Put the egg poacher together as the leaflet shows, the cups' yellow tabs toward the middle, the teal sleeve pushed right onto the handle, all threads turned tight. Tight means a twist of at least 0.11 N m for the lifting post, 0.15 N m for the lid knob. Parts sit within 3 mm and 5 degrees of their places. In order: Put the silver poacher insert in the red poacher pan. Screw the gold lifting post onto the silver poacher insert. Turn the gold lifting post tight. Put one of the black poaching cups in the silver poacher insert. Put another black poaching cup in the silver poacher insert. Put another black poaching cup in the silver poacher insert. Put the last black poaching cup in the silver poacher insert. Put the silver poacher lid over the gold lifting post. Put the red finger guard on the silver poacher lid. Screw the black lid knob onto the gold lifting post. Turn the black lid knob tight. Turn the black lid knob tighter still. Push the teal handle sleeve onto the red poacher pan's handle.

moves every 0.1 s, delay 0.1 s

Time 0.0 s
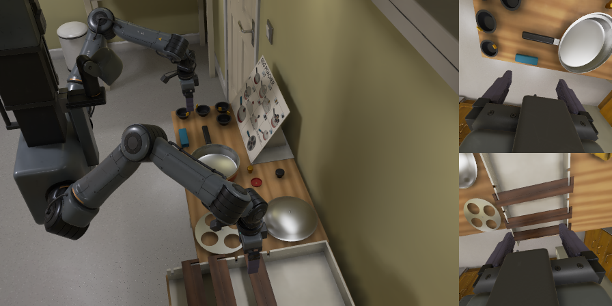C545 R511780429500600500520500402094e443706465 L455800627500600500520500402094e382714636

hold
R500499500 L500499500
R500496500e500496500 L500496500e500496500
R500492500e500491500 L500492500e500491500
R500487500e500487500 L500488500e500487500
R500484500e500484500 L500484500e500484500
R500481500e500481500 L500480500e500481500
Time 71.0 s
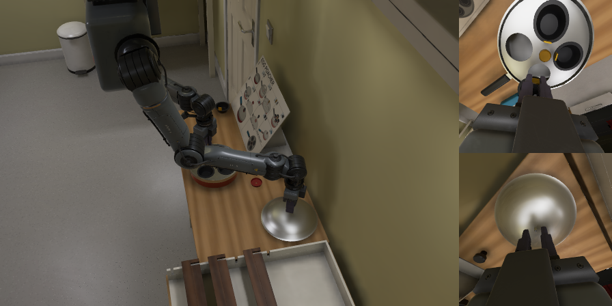C545 R554842521500600500469501405024e465768522 L473832592500600501444501417016e403773649

L502509496
L501504500
hold
hold
hold
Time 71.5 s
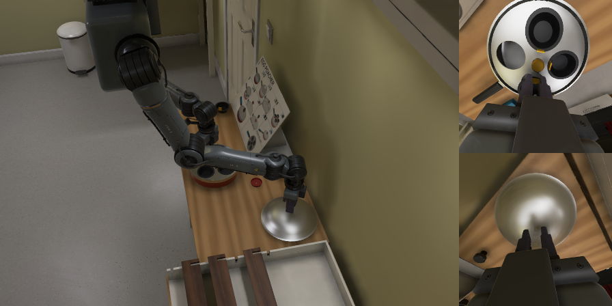C545 R554842521500600501469501405024e465768522 L475837589500600499445500416016e404773646

L500510501
L500519501501501500500
L500518501
L500513501500500500511
L499507500
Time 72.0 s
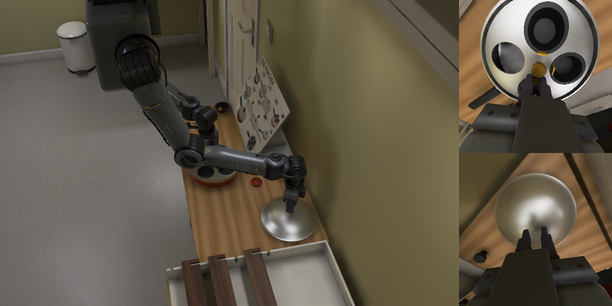C545 R554842521500600501469501405024e465768522 L475843589500600500444500417016e405774646

hold
L500500500
hold
hold
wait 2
L500487500
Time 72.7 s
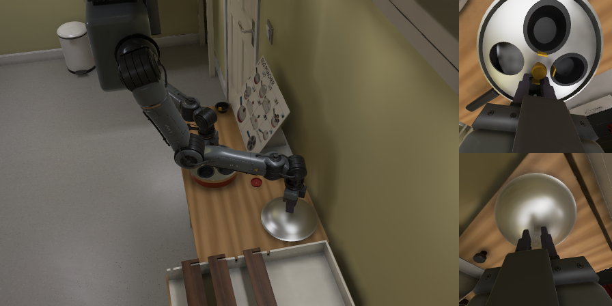C545 R554842521500600501469501405024e465768522 L474845589500600500445500417027e405774646

L500475503500501500504
L502475516500505500500
L504482530500511500500
L505492543500516500500
L505501551500520500500
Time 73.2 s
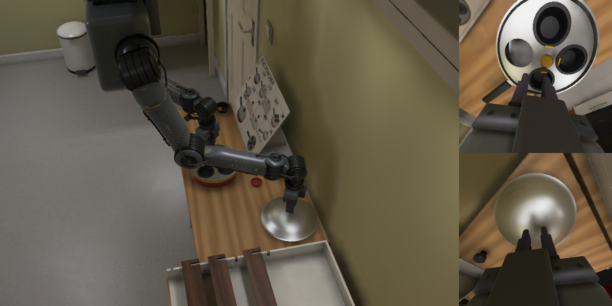C545 R554842521500600501469501405024e465768522 L475835596500600500438500422031e401773648

L505505555500523500500
L506506555500524500500
L507506555501525500500
L507505555501527500500
L506505555500527500500
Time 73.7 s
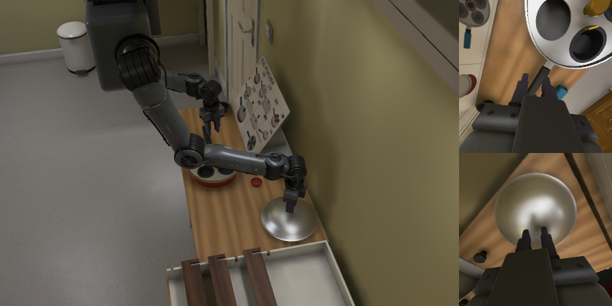C545 R554842521500600501469501405024e465768522 L479837625500600500411500455031e392772646

L505505555500527500500
L506505555501526500500
L507505556501525500500
L507505555500523500500
L506505554500521500500
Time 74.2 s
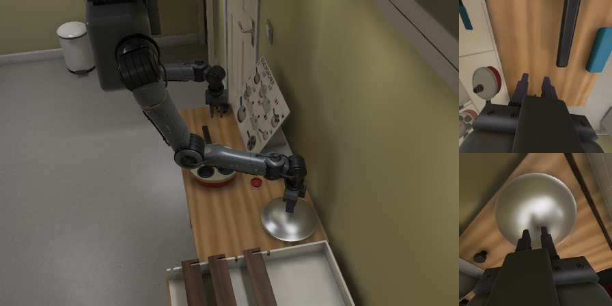C545 R554842521500600501469501405024e465768522 L483840656500600500400500504031e398773642

L505506547501517500500
L504507537501512500500
L502507523500506500500
L501506510
L500504502
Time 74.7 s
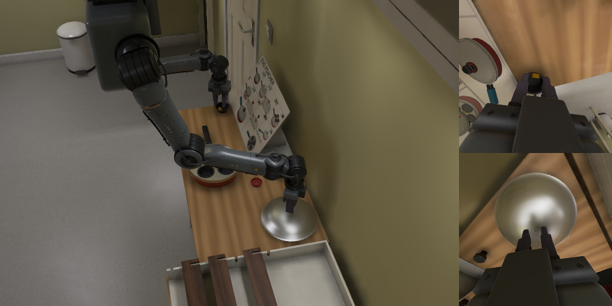C545 R554842521500600501469501405024e465768522 L485843678500600500405500531031e407773651

L500501500
hold
hold
L500508500
L500515500500501500500
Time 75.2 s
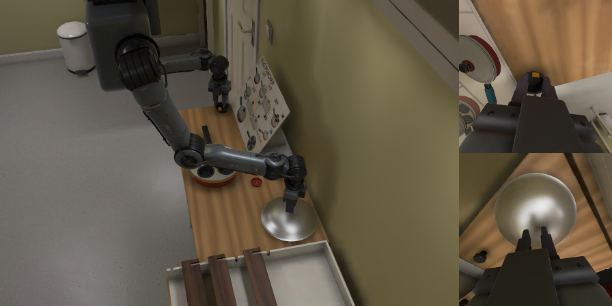C545 R554842521500600501469501405024e465768522 L485845679500600500405500531031e407773652

L499515500
L499512499
L500507499
hold
L500500500
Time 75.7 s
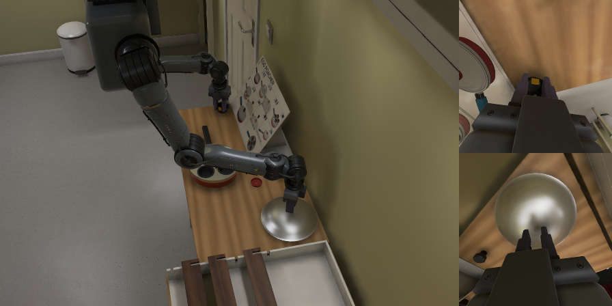C545 R554842521500600501469501405024e465768522 L485851679499600500405500532031e406772658

L500500500500500500482
hold
hold
hold
hold
hold
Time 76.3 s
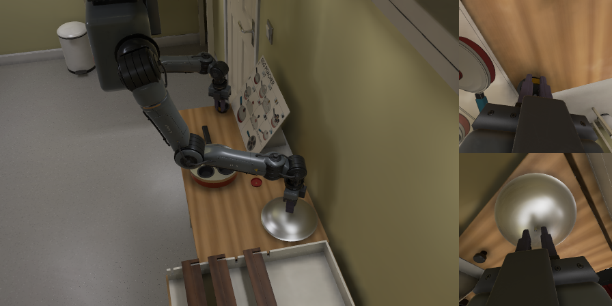C545 R554842521500600501469501405024e465768522 L485851679500600500405500532016e406772658

L500498499
L500490493500500500496
L500483485
L500483470500502500500
L500486457500504500500
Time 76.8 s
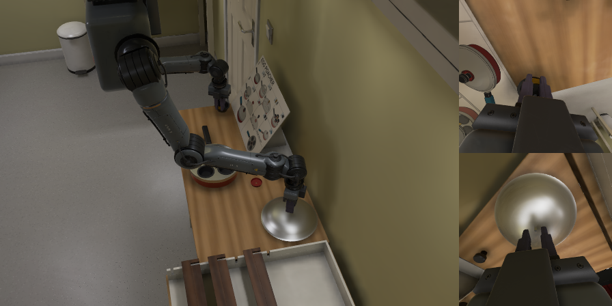C545 R554842521500600501469501405024e465768522 L485846674500600500405500532016e406773654

L501489450500504500500
L501489449500504500500
L501489449500504500500
L500490449500505500500
L501490449500505500500
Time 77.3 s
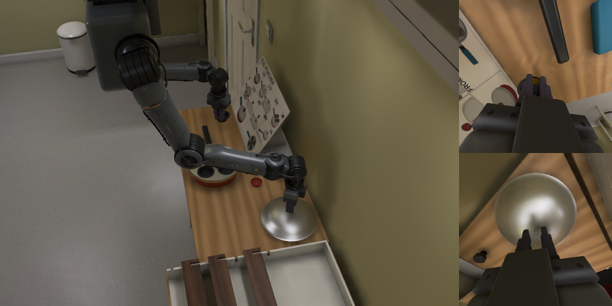C545 R554842521500600500469501405024e465768522 L485839646500600500408500539016e401773645

L501490449499505500500
L501489449499505500500
L500489449500505500500
L501489449500505500500
L501490449499505500500
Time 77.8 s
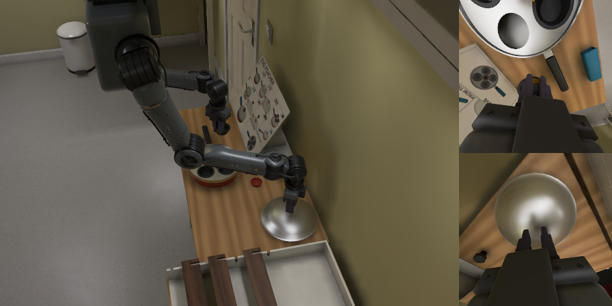C545 R554842521500600500469501405024e465768522 L485834618500600501412500548016e402773642

L501493449499504500500
L500498451500503500500
L501506461500503500500
L500514472
L500514486499501500500
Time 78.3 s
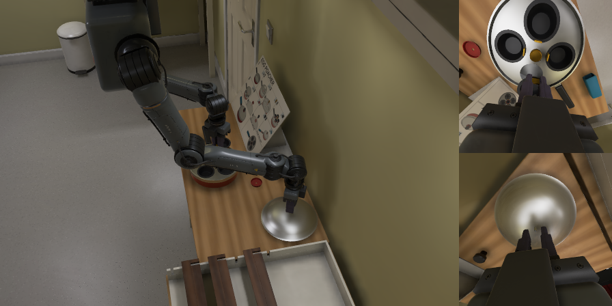C545 R554842521500600500469501405024e465768522 L485833593500600500416500554016e411774639

L500510495
hold
hold
hold
L500510501
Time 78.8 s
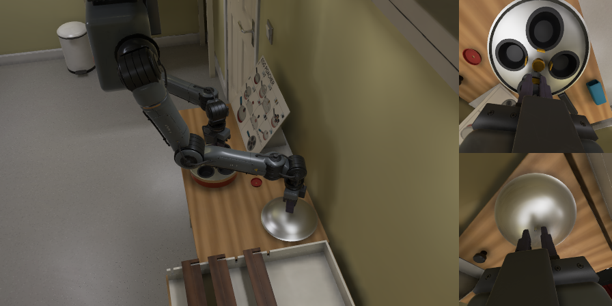C545 R554842521500600501469501405024e465768522 L485837591500600500416500555016e414773641

L500519500
L500519500
L500513500500500500511
L500507501
hold
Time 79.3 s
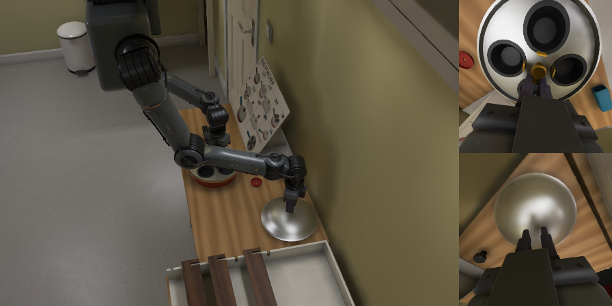C545 R554842521500600501469501405024e465768522 L485844591500600500416500555016e418773644

hold
hold
hold
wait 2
R500507500 L500489499
R500513500 L499477500500500500527
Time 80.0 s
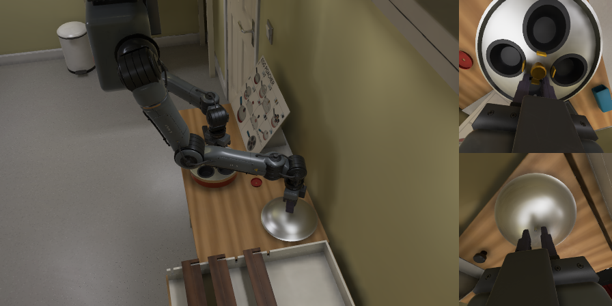C545 R554842521500600501469501405024e465768522 L485844591500600500416500555027e418773645

R500514500 L495473505500498500500
R500511500500500500476 L490475511500495500500
R499506501 L481486521500491500500
R499502500 L473499531500487500500
L468508537501484500500
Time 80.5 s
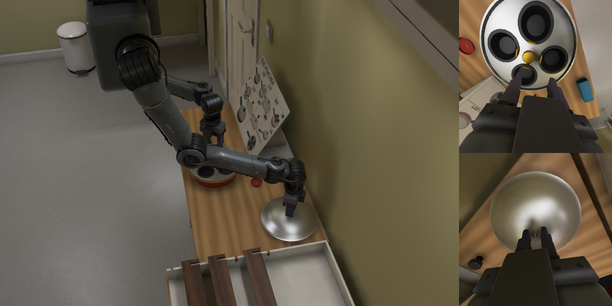C545 R554848521500600501469501405019e467767522 L479833598500600499411500546054e406774641

L468512536500481500500
L468514536500480500500
L467514537500479501500
L467514536500479501500
L467514535500480500500e464483523
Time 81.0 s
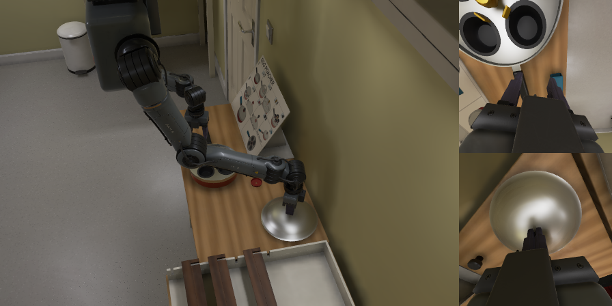C545 R554848521500600501469501405005e467767522 L461840618500600500401500510054e385769655

L468513536500482500500e465481520
R500498500 L469513534500484500500e469481515
R498491502 L476513527501488500500e478485512
R495482505 L483512520501493500500e486490509
R484477514 L491509511500497500500e494495506
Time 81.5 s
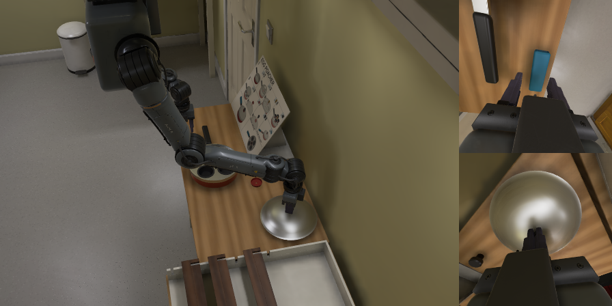C545 R553845522500600501469501405005e466768522 L446847636500600500402500481054e368760664

R472476524 L497506505500499500500e499498505
R463481531 L499504501
R461485533
R460488534
R460488534
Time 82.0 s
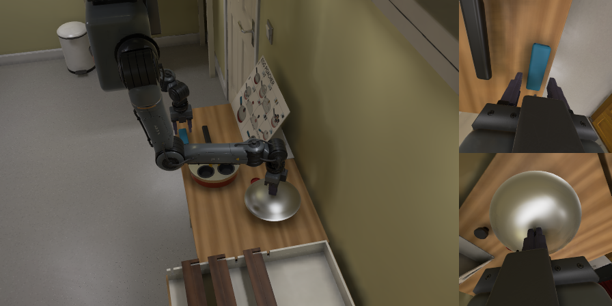C545 R536835537501600500469500405005e448772524 L444849638500600500402500479054e367759666

R460488534
R460488534
R461488534
R461488533
R460488533
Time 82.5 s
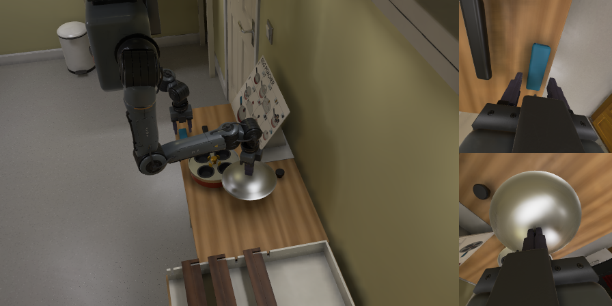C545 R514828556500600500469500405005e431773521 L444849638500600500402500480054e367759666

R460488534
R460489534
R460492534
R460498534
R463504532
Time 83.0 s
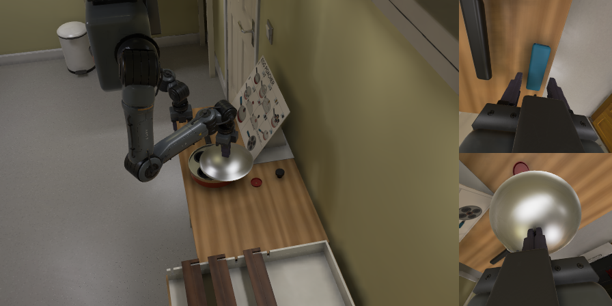C545 R491823575500600500469500405005e427772512 L444849638500600500402500480054e367759666

R473513524
R483520515
R493517507
R498510503
R501504500 L500500500
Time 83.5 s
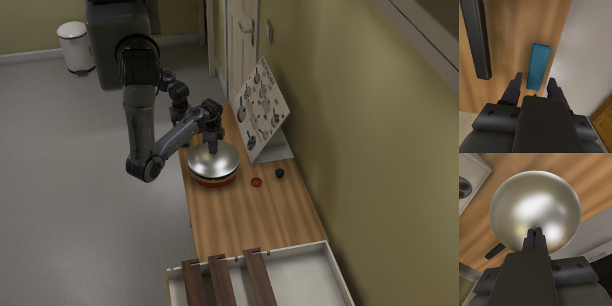C545 R480830585500600501469501405005e428772511 L444849638500600500402500480054e367759666

hold
hold
hold
R500502500
R501505500
R501508501
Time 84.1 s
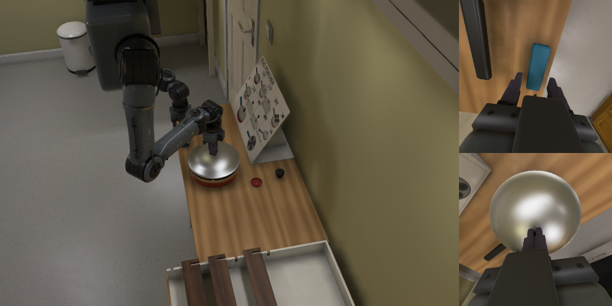C545 R481832585500600500469501405005e428772511 L444849638500600500402500480054e367759666

R500509500500500500517
hold
R500501500
hold
hold
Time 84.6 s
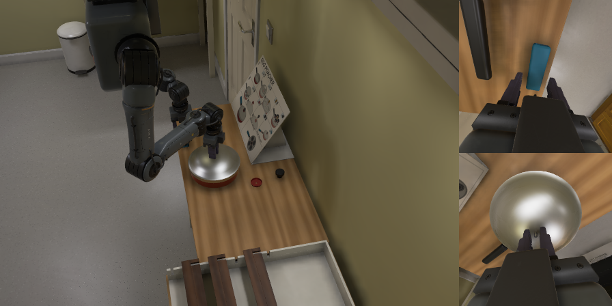C545 R481835585500600501469501405022e427772512 L444849638500600500402500480054e367759666

hold
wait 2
R503489499
R508480496500499500540
R522484491500496500540
R535494487499492500540
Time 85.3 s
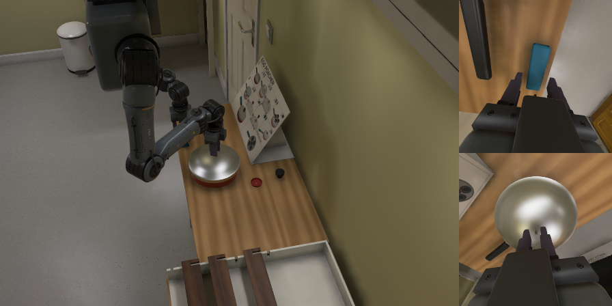C545 R483829584500600501470501405022e428772512 L444849638500600500402500480054e367759666

R543506485499487500540
R547516483500484500528
R547521482500482500500
R547522483500482500500
R545525483500483500500
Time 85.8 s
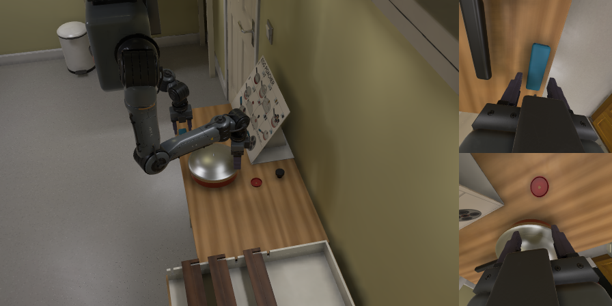C545 R508836574500600500498500400064e433773521 L444849638500600500402500480054e367759667

R540528485500484499500
R529528489500488499500
R518526493500492500500
R508518497
R503510499500499499500
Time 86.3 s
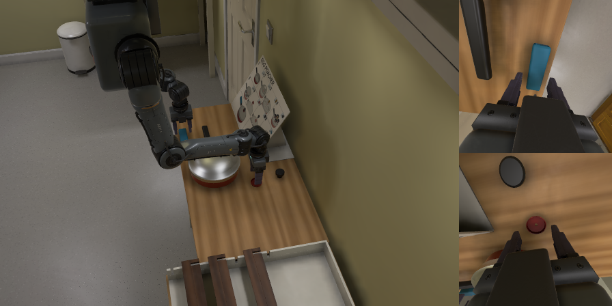C545 R524850568499600500521500402064e446773527 L444849638500600500402500480054e367759667

hold
hold
R500500500
hold
R500501500
R500507500
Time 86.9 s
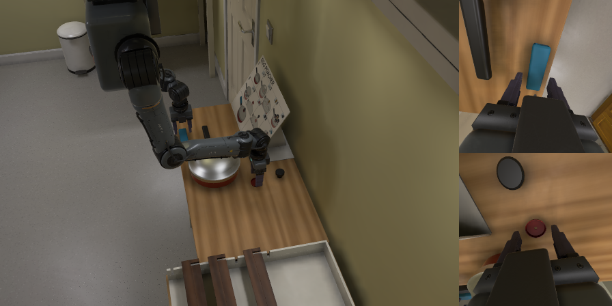C545 R524852568500600500521500402064e447772527 L444849638500600500402500480054e367759666

R500512500
R500513499
R500511499
R500506500
R500502500
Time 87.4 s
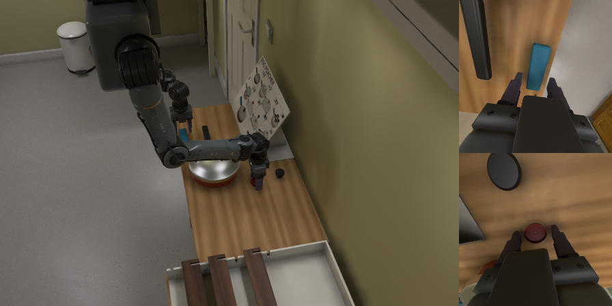C545 R524858568500600500521500402064e449772527 L444849638500600500402500480054e367759666

hold
R500500500500500500477
hold
hold
hold
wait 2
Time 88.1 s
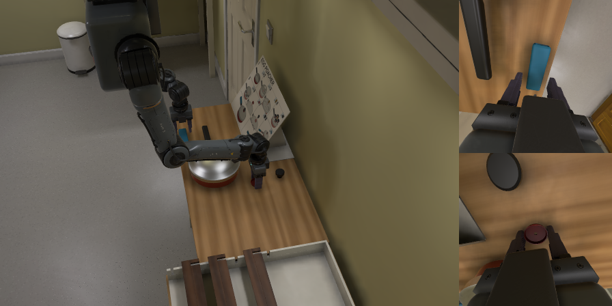C545 R524858568500600500521500402047e449772527 L444849638500600500402500480054e367759666

R500498500
R498487501
R495474502500500500490
R485464505
R474460509
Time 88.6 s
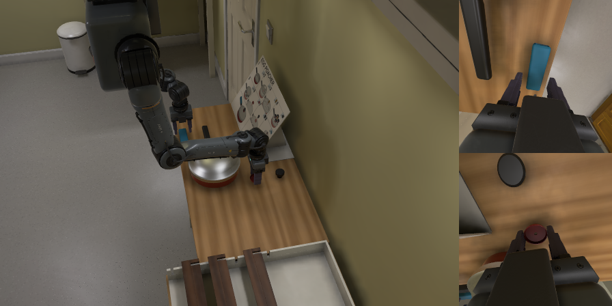C545 R523850568500600500521500402047e446773526 L444849638500600500402500480054e367759666

R465463513
R460467515
R455472517
R453476518
R452479518
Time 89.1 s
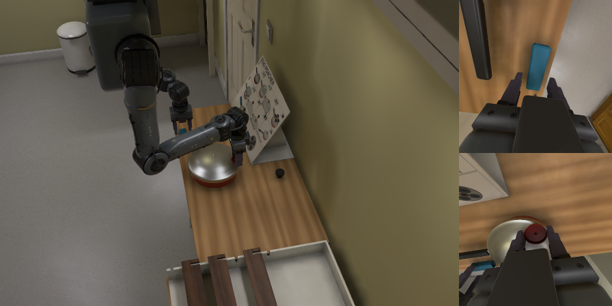C545 R502831576501600500521500402047e432773521 L444849638500600500402500480054e367759666

R453483518
R460495515
R471506511
R484510506
R494509502
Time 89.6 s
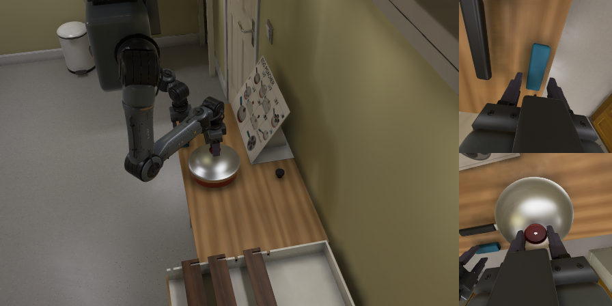C545 R481828584500600500521500402047e427772512 L444849638500600500402500480054e367759666

R499506500
hold
hold
hold
R500502501
R501504501
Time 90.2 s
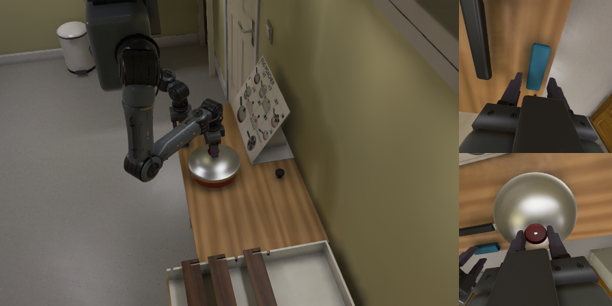C545 R481830585500600500521500402047e426772512 L444849638500600500402500480054e367759666

R501506500
R500507500
R499508500
R500507500500500500511
R500505499
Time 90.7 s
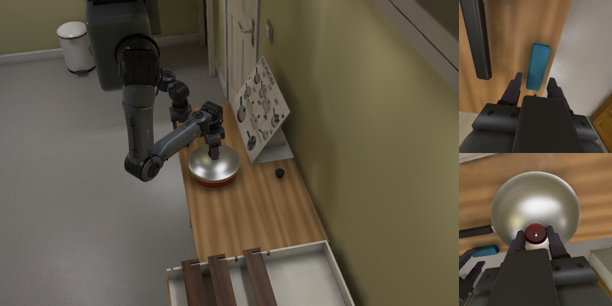C545 R481834585500600500521500402047e427772512 L444849638500600500402500480054e367759666

R500501500
R500500500
hold
hold
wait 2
R501490500500499500500
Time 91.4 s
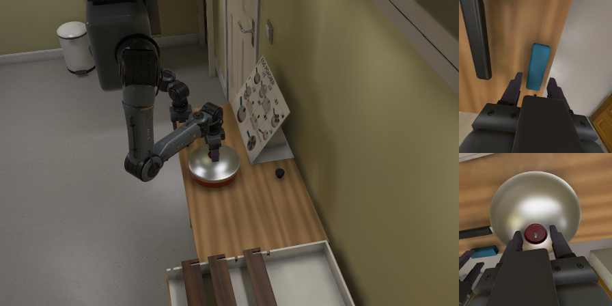C545 R481834585500600500521500402058e427772512 L444849638500600500402500480054e367759666

R504481500500497500500
R515486499500490500500
R528496497500481500500
R541505496500469500500
R548511496500460500500
